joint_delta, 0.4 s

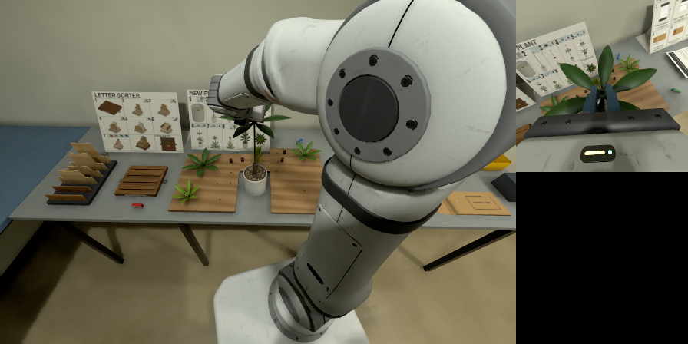R joints -14 -2 123 121 -41 91, 541 -6 368, 59 -43 -68, -59 -81 0, 15. Torso joints 485. Base. Camera -1 130 739, 63 -17 -75, -26 -97 0

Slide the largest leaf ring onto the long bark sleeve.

R499526530440526578485 B500500500
